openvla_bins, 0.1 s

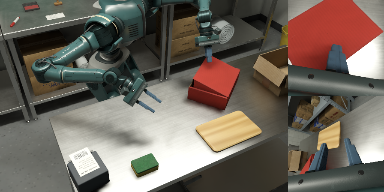R 45 38 1206, 83 56 5, -56 83 2, 36. L 324 -180 1489, 15 97 17, -96 18 -22, 0. Base. Camera 994, 0 -76 -65

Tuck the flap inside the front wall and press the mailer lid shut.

108 135 122 137 144 133 83 125 135 133 128 127 128 0 128 128 128
